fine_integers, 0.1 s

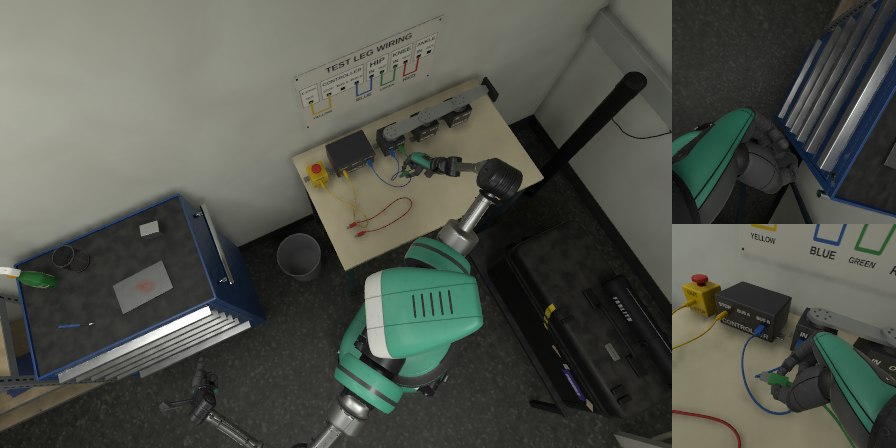R 312 -539 86, 31 38 -87, 88 -45 12, 4, tips 15 33 124, 16 59 126, 7 44 65, -10 41 58, -21 41 52. L 518 458 194, 64 -63 -45, 6 -54 84, 13, tips 15 -27 124, 15 -67 125, 6 -43 74, -10 -40 66, -22 -39 60. Base. Camera 75 167 1620, 22 -23 -95, -84 -54 -6
31186,-53856,8639,-24473,-15433,-7154,378,1535,3266,12447,1605,5882,12585,678,4406,6521,-960,4104,5775,-2140,4050,5243,51845,45806,19355,20640,4589,7063,1269,1510,-2735,12381,1501,-6661,12547,646,-4349,7375,-1001,-4003,6590,-2159,-3888,5979,0,0,0

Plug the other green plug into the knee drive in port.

32441,-56272,10405,-25962,-13264,-7188,0,1635,4366,12147,1805,4682,12185,678,4506,6321,-1060,4204,5575,-2140,4150,5143,51875,45754,19351,20645,4587,7058,1265,1461,-2732,12382,1483,-6626,12538,640,-4361,7398,-1004,-4006,6605,-2138,-3889,5981,23,-4,5
